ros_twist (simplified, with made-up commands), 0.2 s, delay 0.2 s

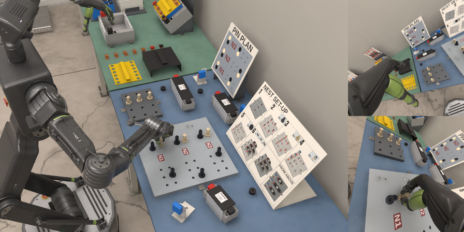R 424 -325 38, 0 1 -100, 74 67 0, 8, tips 15 35 124, 24 56 125, 6 60 125, -10 42 60, -22 41 54. L 360 35 434, 0 0 -100, -100 0 0, 96, tips 15 12 123, 21 -106 124, 4 -106 125, -13 -107 122, -28 -104 102. Base. Camera -74 -1247 1174, 38 62 -69, 85 -53 0

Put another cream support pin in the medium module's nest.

right_twist: {linear: {x: -0.002, y: 0.002, z: -0.025}, angular: {x: -0.01, y: -0.01, z: 0.00}}
right_gripper: {position: 0.000}
right_thumb: {thumb_x: 0.000, thumb_y: 0.000, thumb_z: 0.000}
right_index: {index_x: 0.000, index_y: 0.000, index_z: 0.000}
right_middle: {middle_x: 0.000, middle_y: 0.000, middle_z: 0.000}
right_ring: {ring_x: 0.000, ring_y: 0.000, ring_z: 0.000}
right_little: {little_x: 0.000, little_y: 0.000, little_z: 0.000}
left_twist: {linear: {x: 0.000, y: 0.000, z: 0.000}, angular: {x: 0.00, y: 0.00, z: 0.00}}
left_gripper: {position: 0.096}
left_thumb: {thumb_x: 0.000, thumb_y: 0.000, thumb_z: 0.000}
left_index: {index_x: 0.000, index_y: 0.000, index_z: 0.000}
left_middle: {middle_x: 0.000, middle_y: 0.000, middle_z: 0.000}
left_ring: {ring_x: 0.000, ring_y: 0.000, ring_z: 0.000}
left_little: {little_x: 0.000, little_y: 0.000, little_z: 0.000}
cmd_vel: {linear: {x: 0.000, y: 0.000}, angular: {z: 0.00}}
